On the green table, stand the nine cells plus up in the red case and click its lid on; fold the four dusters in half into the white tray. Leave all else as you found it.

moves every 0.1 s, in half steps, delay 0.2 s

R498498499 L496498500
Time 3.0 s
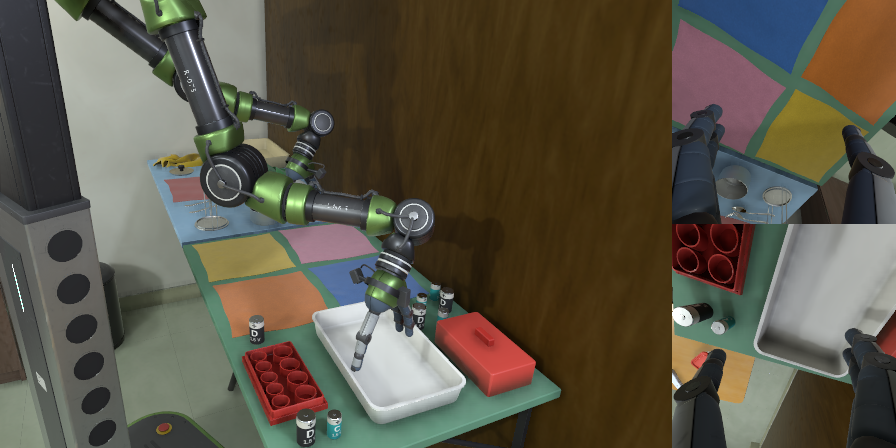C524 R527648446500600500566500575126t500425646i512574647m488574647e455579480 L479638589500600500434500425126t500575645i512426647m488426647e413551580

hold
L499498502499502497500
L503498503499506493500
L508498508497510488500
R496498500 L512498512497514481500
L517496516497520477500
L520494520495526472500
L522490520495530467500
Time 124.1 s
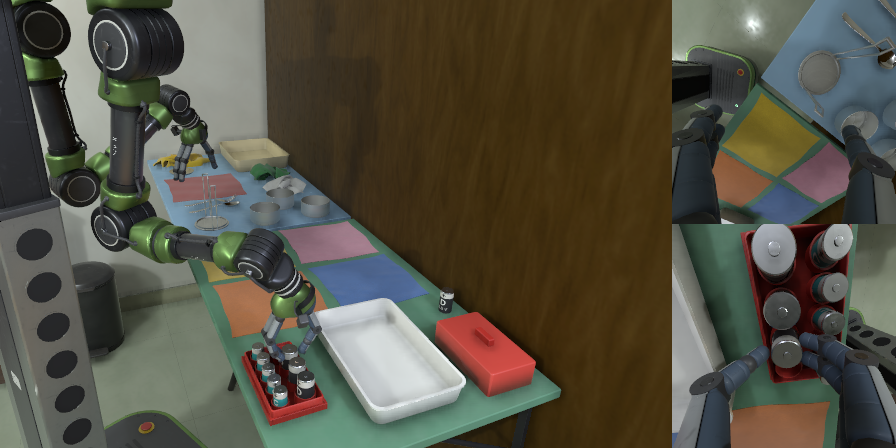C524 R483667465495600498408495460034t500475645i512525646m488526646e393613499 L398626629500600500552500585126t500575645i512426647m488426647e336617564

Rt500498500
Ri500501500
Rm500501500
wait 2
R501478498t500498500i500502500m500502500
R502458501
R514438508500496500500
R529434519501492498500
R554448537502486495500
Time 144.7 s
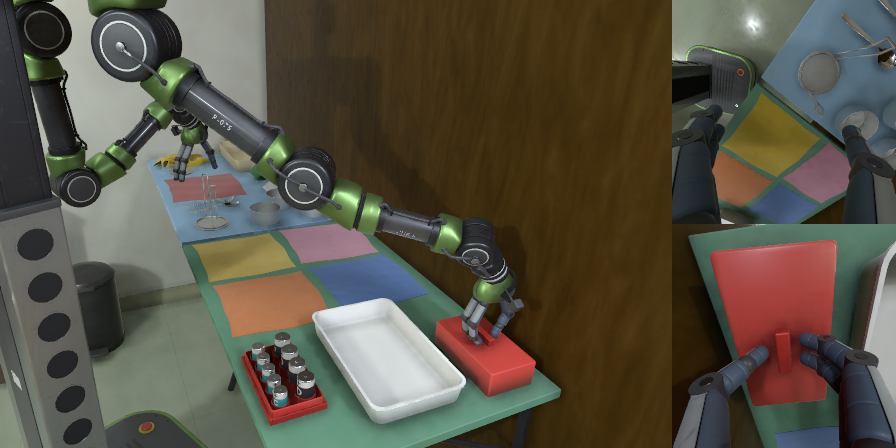C524 R586664479497600499408497461034t500474645i512525646m488525647e489579480 L398626629500600500552500585126t500575645i512426647m488426647e336617564

Rt500504500i500495500m500495500
Rt500504500i500496500m500495500
Rt500504500i500495500m500495500
Rt500504500i500495500m500495500
Rt500504500i500495500m500495500
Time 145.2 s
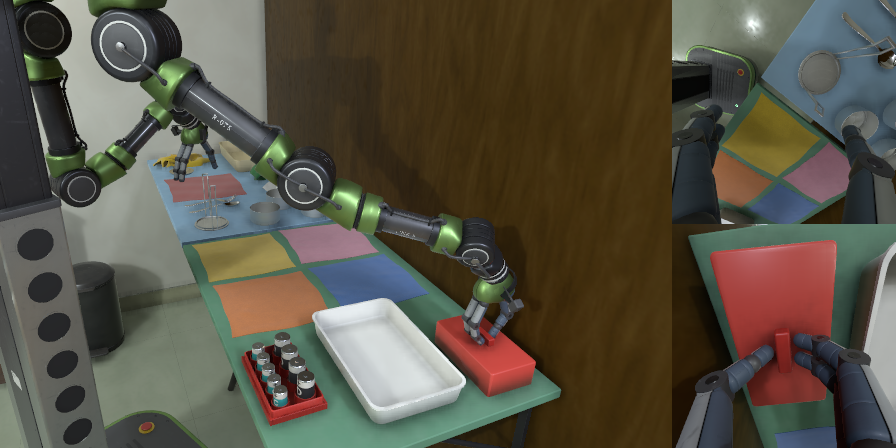C524 R586664479497600499408497461020t500480645i512518646m488518647e489579480 L398626629500600500552500585126t500575645i512426647m488426647e336617564

Rt500504500i500495500m500495500
Rt500503499i500498499m500497499
Rt500511495i500492496m500491496
Rt500518491i500486494m500485493
Rt500520490i500485493m500484492
Ri500484494m500484493
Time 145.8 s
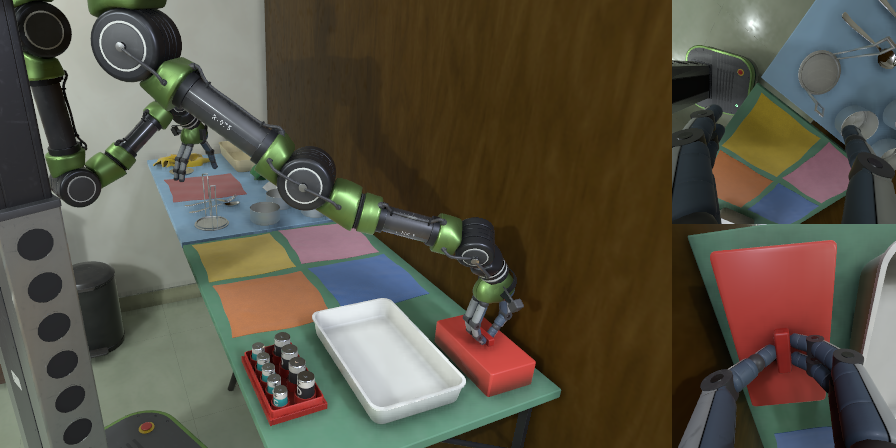C524 R586664479497600499408497461011t500485645i512513646m488513647e489579480 L398626629500600500552500585126t500575645i512426647m488426647e336617564

hold
hold
R496480500
R496458500
R494430499
R492408499
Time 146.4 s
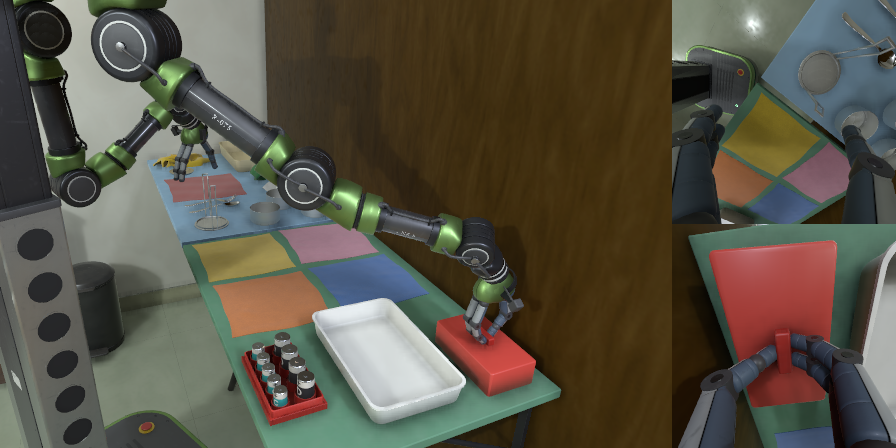C524 R586663479497600499408497461010t500486644i512513646m488513646e488581480 L398626629500600500552500585126t500575645i512426647m488426647e336617564

R482402496
R472408494
R446434489
R424460484
R404480480
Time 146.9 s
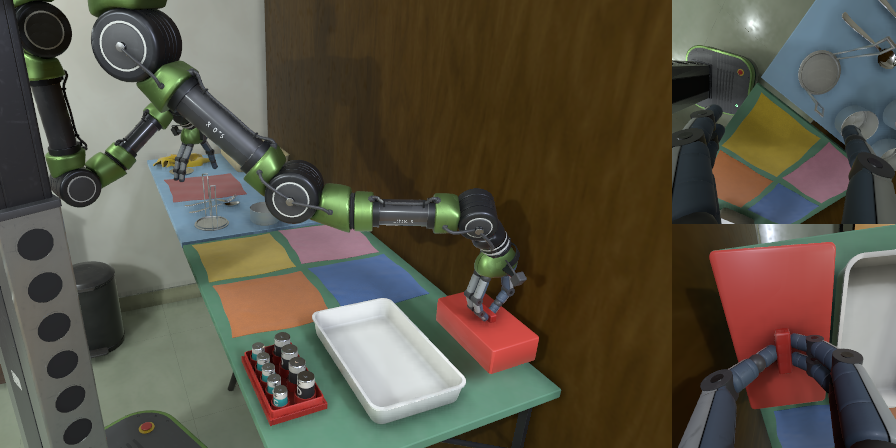C524 R583646478497600499408497461010t500486644i512513646m488513646e481589481 L398626629500600500552500585126t500575645i512426647m488426647e336617564

R394490478
R390494478
R389498480
R390498478499498502500
R390498478
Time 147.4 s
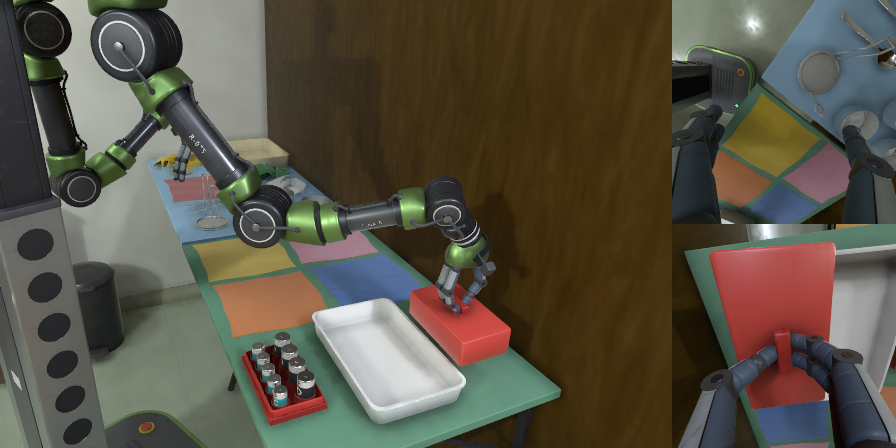C524 R564642474498600499408497461010t500486644i512513646m488513646e463603480 L398626629500600500552500585126t500575645i512426647m488426647e336617564

R390498478
R390498478
R390496478
R390496478
R389496480t500518492i500483493m500483493
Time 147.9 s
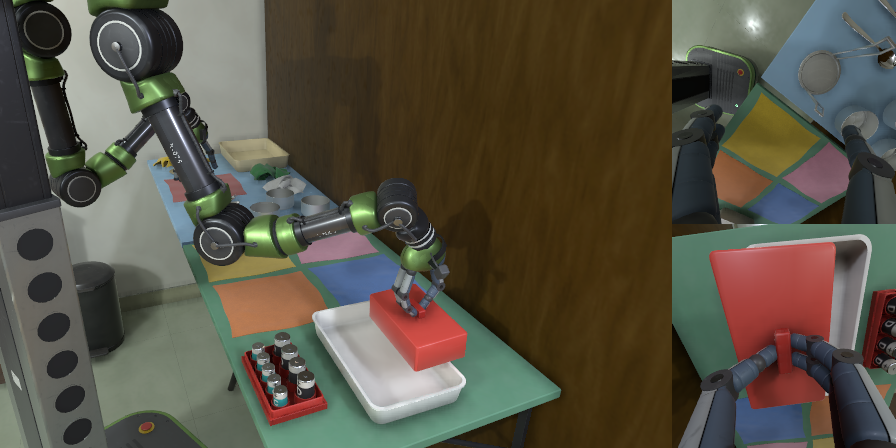C524 R541642470497600498408497460010t500486644i512513646m488513646e444612481 L398626629500600500552500585126t500575645i512426647m488426647e336617564

R390498478
R390498478
R390498478499498502500
R389498480
R390498478
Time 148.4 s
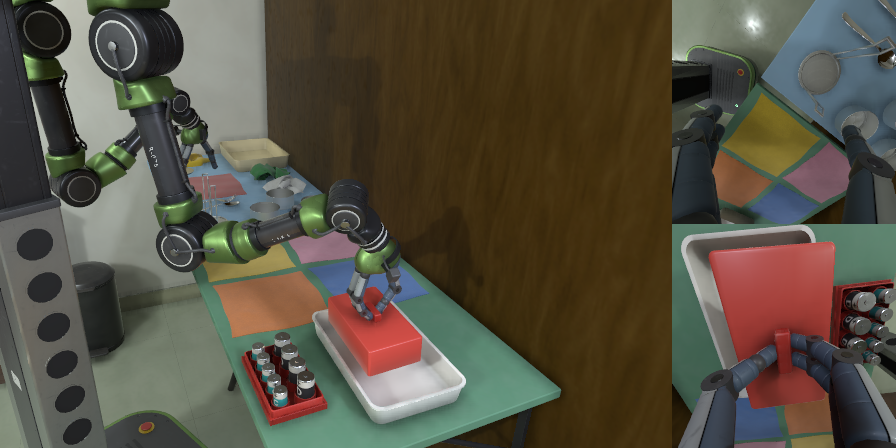C524 R519642465497600498408497460010t500486644i512513646m488513646e425616484 L398626629500600500552500585126t500575645i512426647m488426647e336617564

R390498478
R391498479
R391498479
R393500480
R408506481
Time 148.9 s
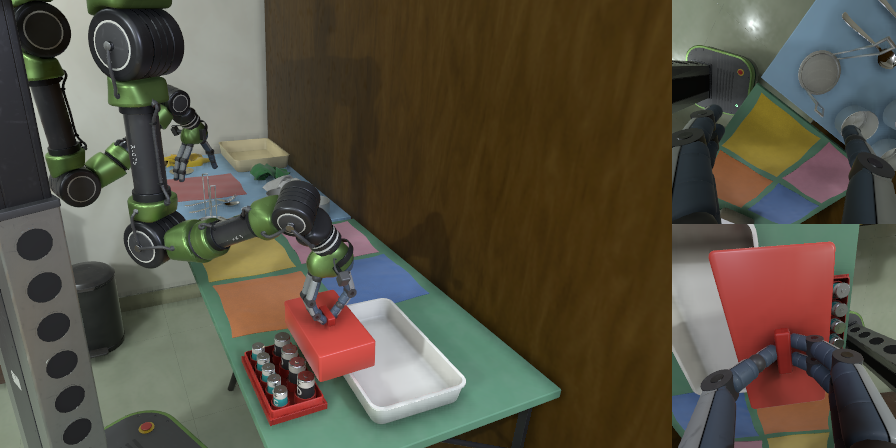C524 R497642461497600498409496459010t500486644i512513646m488513646e408616491 L398626629500600500552500585126t500575645i512426647m488426647e336617564

R426512485
R448514488
R464512493
R480508496
R490504498499500502500
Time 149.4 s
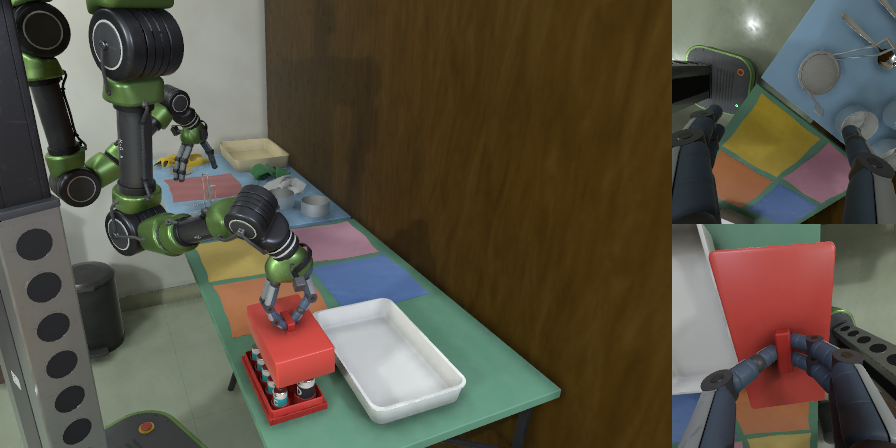C524 R481643458497600498409496459010t500486644i512513646m488513646e400615498 L398626629500600500552500585126t500575645i512426647m488426647e336617564

R496502498
hold
hold
hold
hold
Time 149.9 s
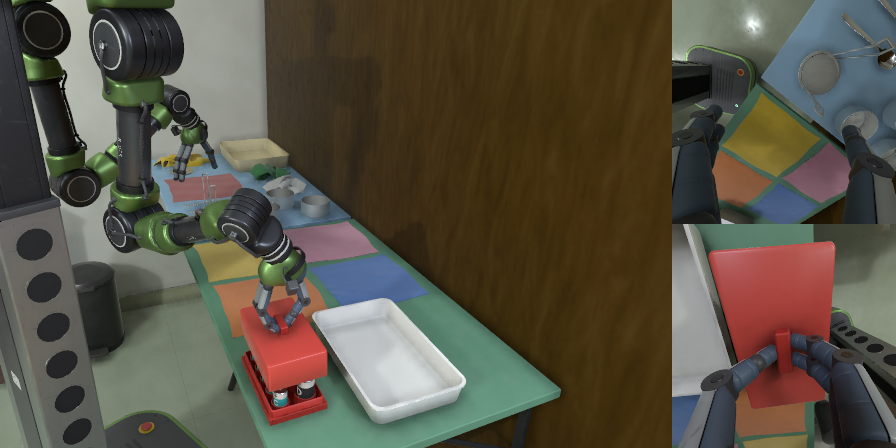C524 R479645457496600498409495459010t500486644i512513646m488513646e398615499 L398626629500600500552500585126t500575645i512426647m488426647e336617564

hold
R499500497
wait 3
R498500499
R498504499499498502500
R500508500497496503500t500517493i500483492
R500512500
R498512499
R498514499
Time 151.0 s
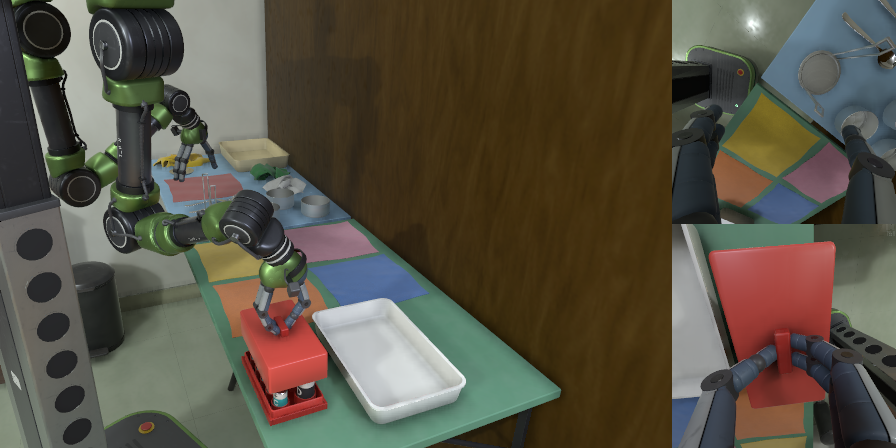C524 R479646457495600496409493458010t500485645i512513646m488513646e398615499 L398626629500600500552500585126t500575645i512426647m488426647e336617564

R498514499
R498514499
R498514499
R498514499
R498514499500500500500
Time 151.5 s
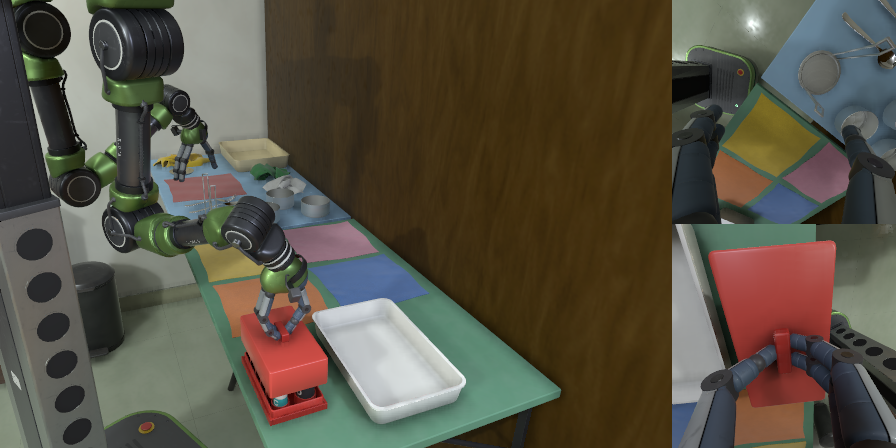C524 R479649457494600496410493458010t500485645i512513646m488513646e398614499 L398626629500600500552500585126t500575645i512426647m488426647e336617564

R498514499
R498514499
R498514499
R499512497
R499512497
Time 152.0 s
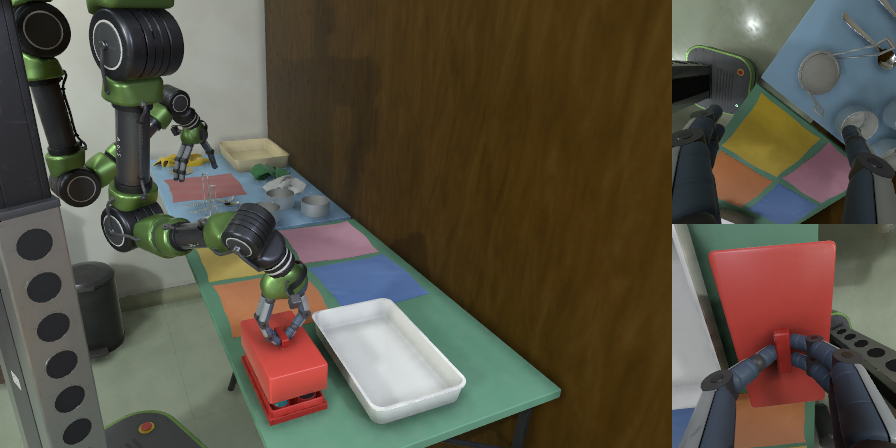C524 R479652457494600496410493458010t500485645i512513646m488513646e397614500 L398626629500600500552500585126t500575645i512426647m488426647e336617564

R498514499
R498514499
R498514499
R498512499
R498514499
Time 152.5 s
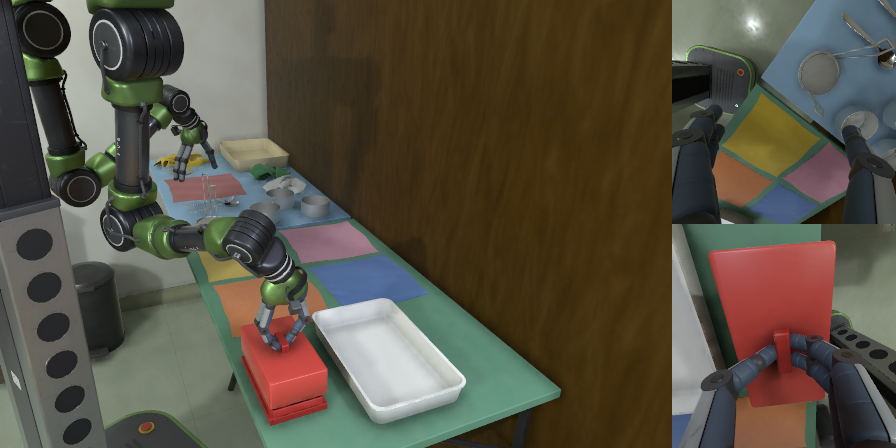C524 R479656457494600496410493458010t500485645i512513646m488513646e397614500 L398626629500600500552500585126t500575645i512426647m488426647e336617564

R498514499
R498514499
R498512499
R498510499
R498510499
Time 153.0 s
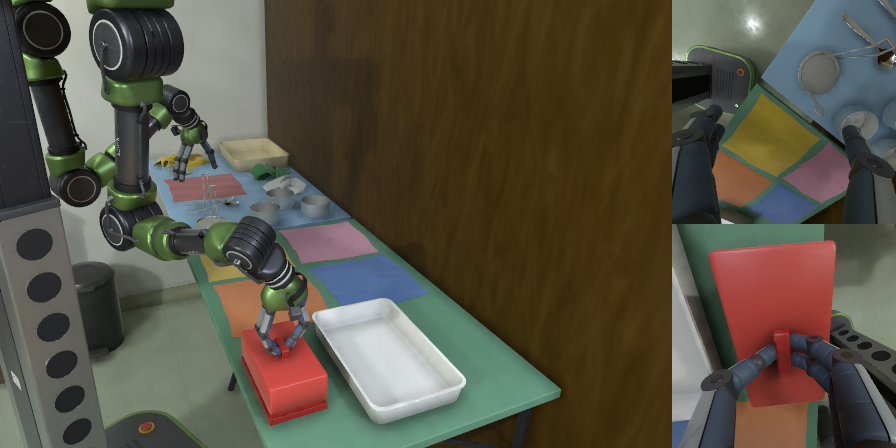C524 R479659457494600496410493458010t500485645i512513646m488513646e396614500 L398626629500600500552500585126t500575645i512426647m488426647e336617564

R498510499
R498508499
R498506499
R498506499
hold
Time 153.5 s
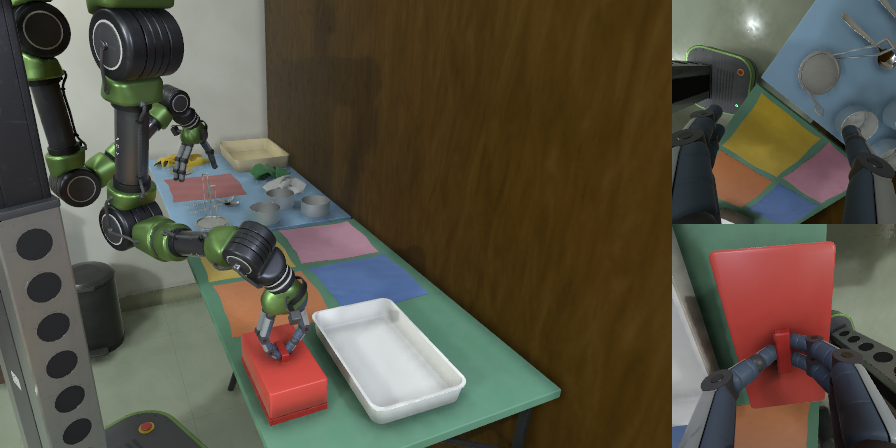C524 R479660457494600496410493458010t500485645i512513646m488513646e396614500 L398626629500600500552500585126t500575645i512426647m488426647e336617564

R498500499
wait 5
R500502500
R500506500
R500512500
R498518499
R498520499
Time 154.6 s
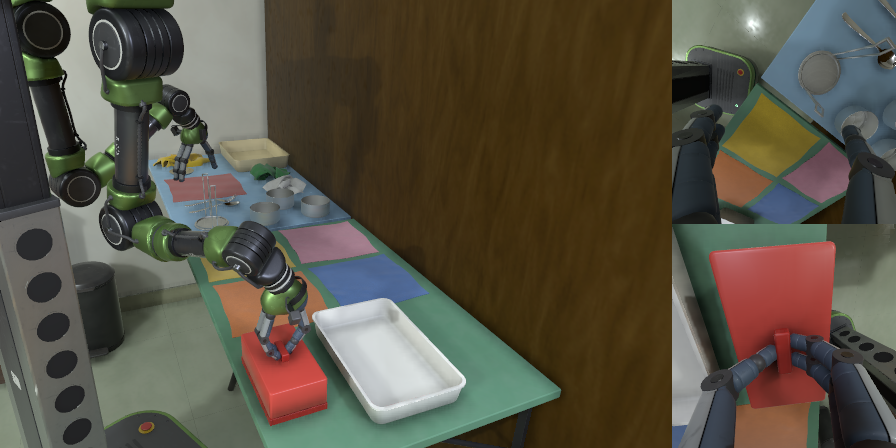C524 R479660457494600496410493458010t500486644i512513646m488513646e396614500 L398626629500600500552500585126t500575645i512426647m488426647e336617564

R498522499
Rt500518491i500485493m500484493
R498524499
hold
R498524499
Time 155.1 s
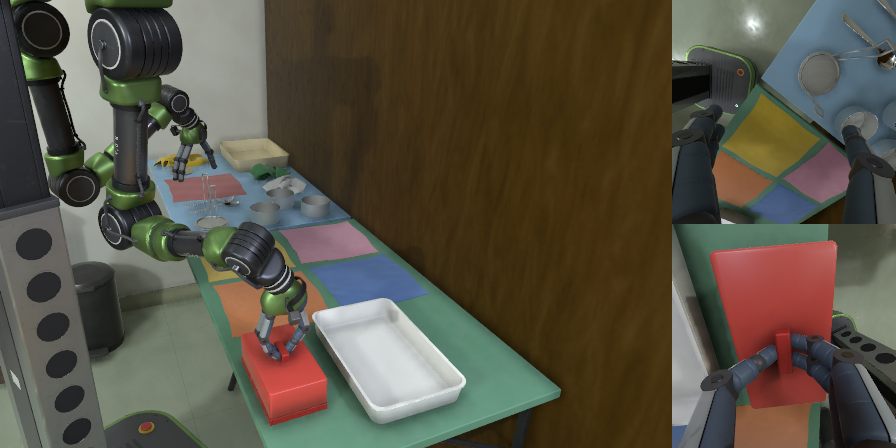C524 R479661457495600496410494458010t500486644i512513646m488513646e396614500 L397626629500600500552500585126t500575645i512426647m488426647e336616564

hold
R498524499
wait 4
R498526499
hold
hold
R498524499
R498522499
R498520499
R498518499
hold
hold
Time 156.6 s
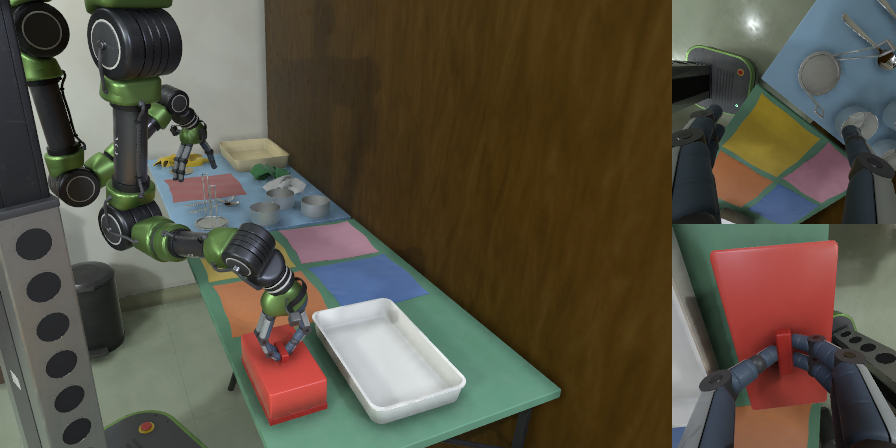C524 R479661457495600496410494458010t500487643i512514645m488514646e396614500 L397626629500600500552500585126t500575645i512426647m488426647e336617564

R498514499
R498510499
R498506499
R498502499
R498500499
R498496499
R498494499
hold
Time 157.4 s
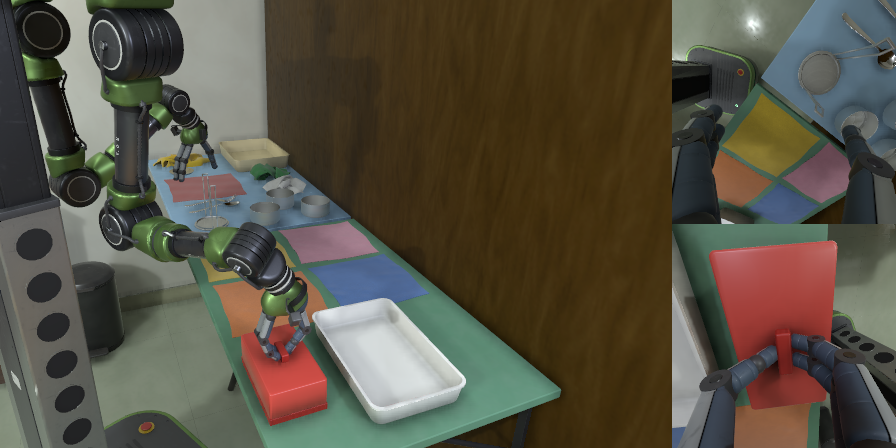C524 R479661457494600496410493458010t500486643i512514645m488513646e396614500 L398626629500600500552500585126t500575645i512426647m488426647e336617564

R498494499
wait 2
R498496499t500510496i500492497m500492497
R500498500t500501500i500499500m500499500
Rt500499500i500501500m500501500
Rt500497500i500503500m500503500
Rt500496499i500503499m500503499
R498500499
Rt500499500
Rt500498501i500503500m500504500
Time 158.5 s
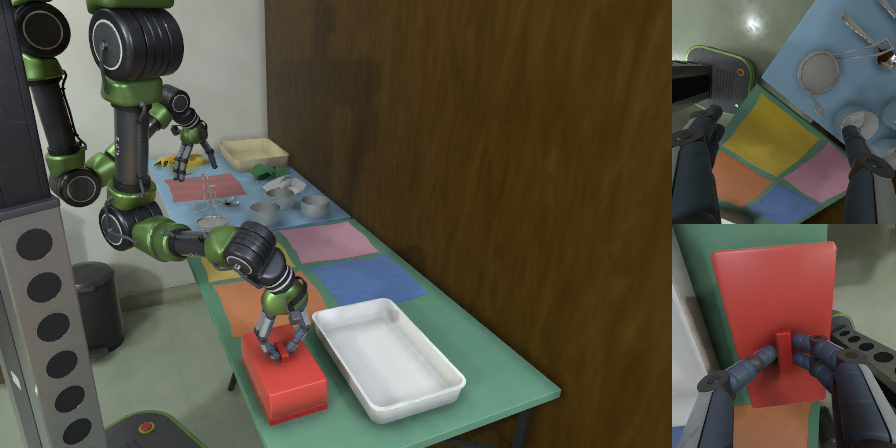C524 R479660457494600496410493458018t500482643i512517646m488517646e396614500 L398626629500600500552500585126t500575645i512426647m488426647e336617564

Rt500498502i500503501m500504501
Rt500497502
R498490499t500489501i500510501m500510501
R498474499t500482500i500514500m500514500
R504450502m500512500
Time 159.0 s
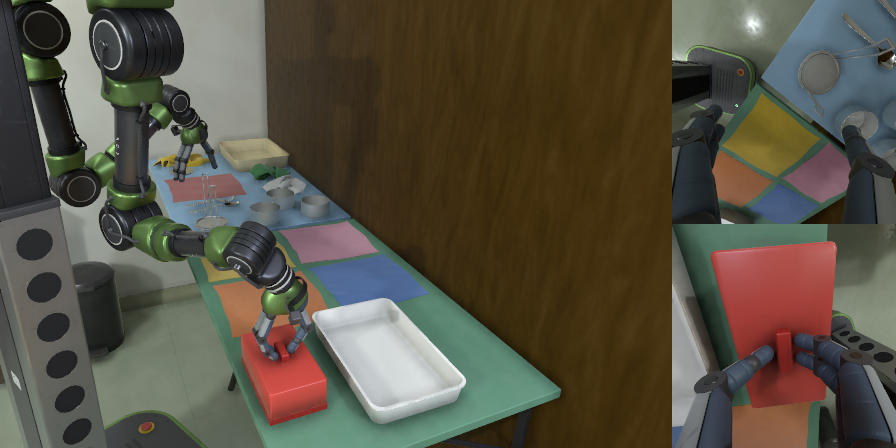C524 R479660457494600496410493458024t500480645i512520646m488521646e396614500 L398626629500600500552500585126t500575645i512426647m488426647e336617564

R510428507503502499500t500493500
R524416515503506497500i500503500
R538414523504512495500
R544422528505514493500t500501500
R544434528503514493500
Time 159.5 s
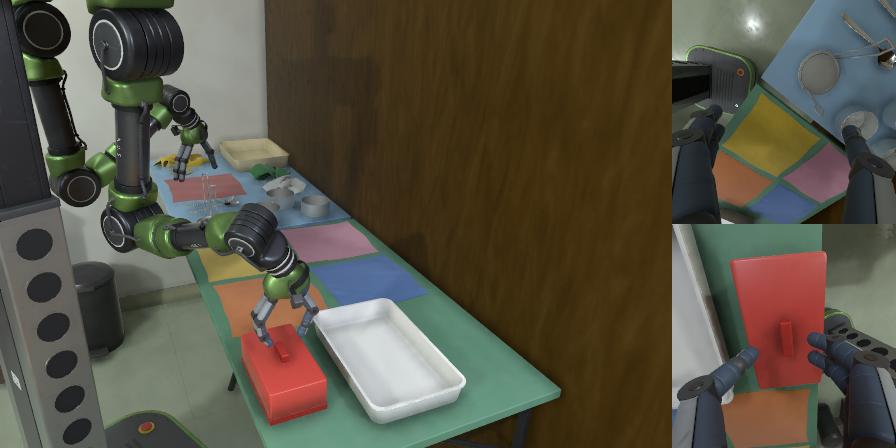C524 R482649459495600497409494459053t500464645i512534646m488534647e399615497 L398626629500600500552500585126t500575645i512426647m488426647e336617564

R537448525503512493500
R529462519502508495500
R517476512503506497500
R508488506
hold
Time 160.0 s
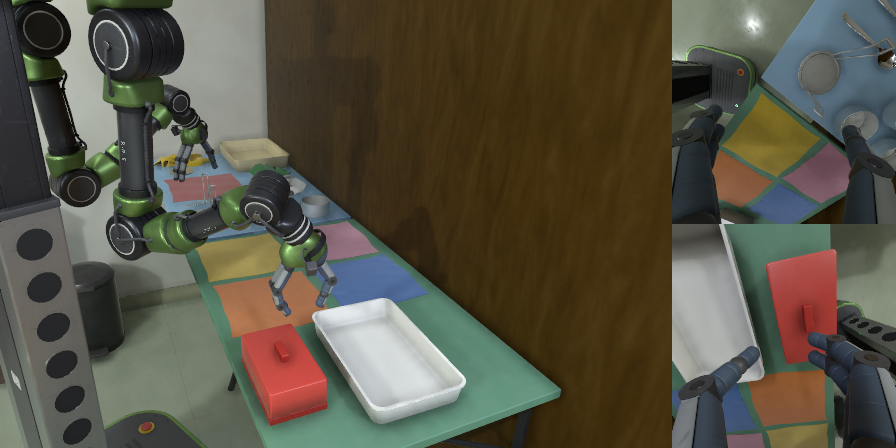C524 R490637464499600499406499467053t500464645i512534646m488534647e402616493 L398626629500600500552500585126t500575645i512426647m488426647e336617564

R500498500501500498500
hold
hold
B500500499
B499498492
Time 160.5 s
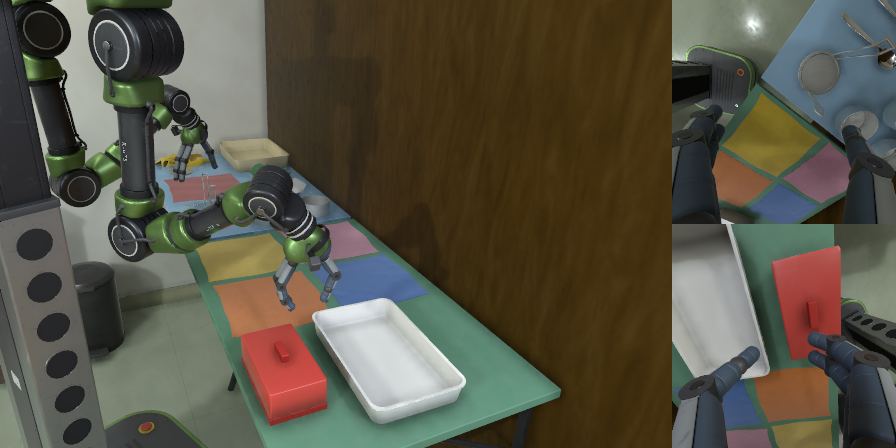C524 R491636465500600500405500468053t500464645i512534646m488534647e403616493 L398626629500600500552500585126t500575645i512426647m488426647e336617564

B497494478
B494489461
B491485448
B489483438
B488481431
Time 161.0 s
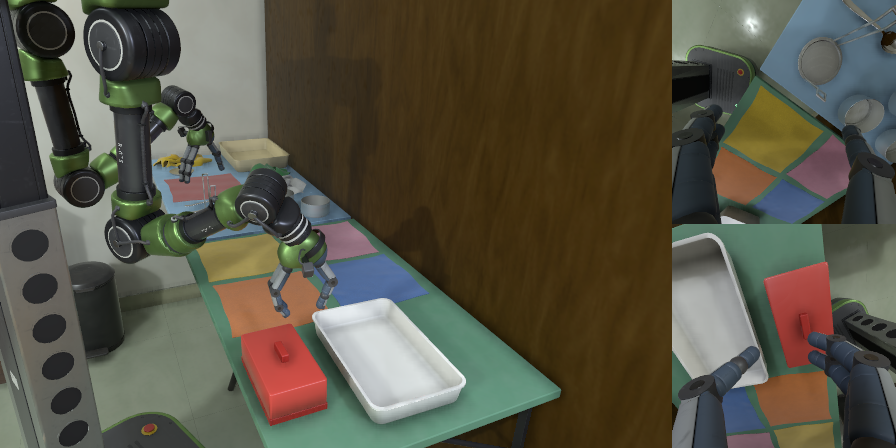C524 R488636452500600500403500476053t500464645i512534646m488534647e403616484 L408626623500600500559500581126t500575645i512426647m488426647e343617562

B488480428
B489481430
B490483435
B491486444
B493489457
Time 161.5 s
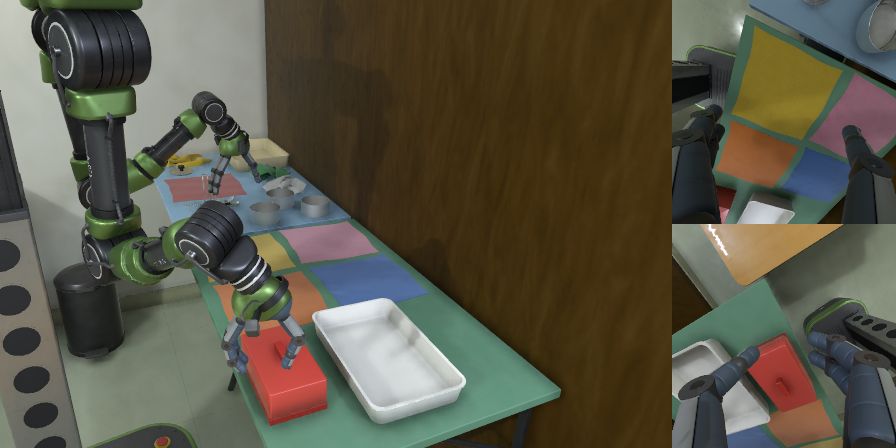C524 R473636409500600501400500501053t500464645i512534646m488534647e398616463 L438626595500600500577500564126t500575645i512426647m488426647e360617553

B496492473
B498496488
hold
R498498504
hold
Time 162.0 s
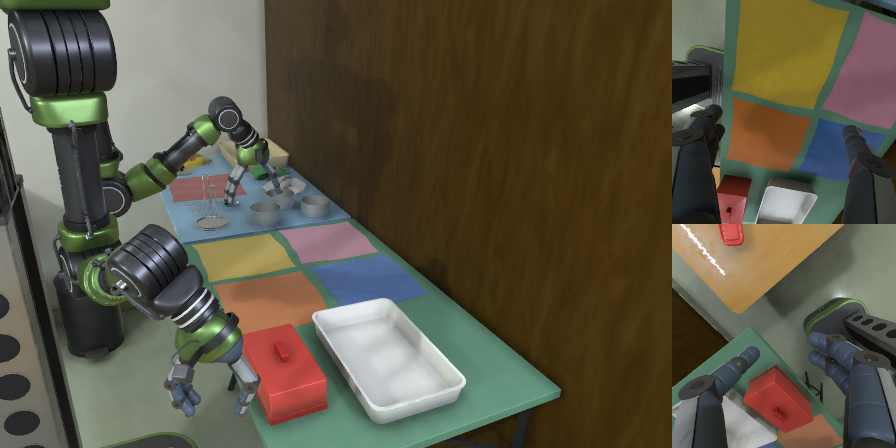C524 R462636392500600501401500512053t500464645i512534646m488534647e395616456 L449626580500600500584500555126t500575645i512426647m488426647e365617549

hold
hold
hold
hold
R499500502498496499500
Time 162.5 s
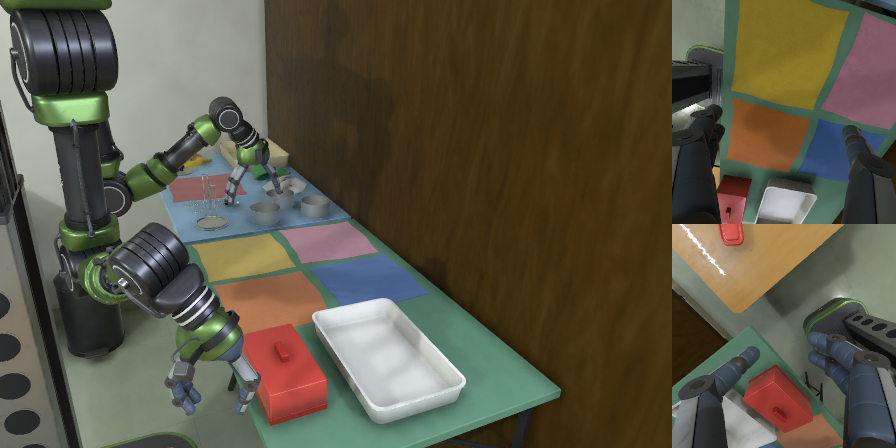C524 R462636393500600500401500512053t500464645i512534646m488534647e395616456 L449626581500600500584500555126t500575645i512426647m488426647e365617549

R499500502497492501500
R500500504495486502500
R501502503493480501500
R503502503489474500500
R505502504487470501500
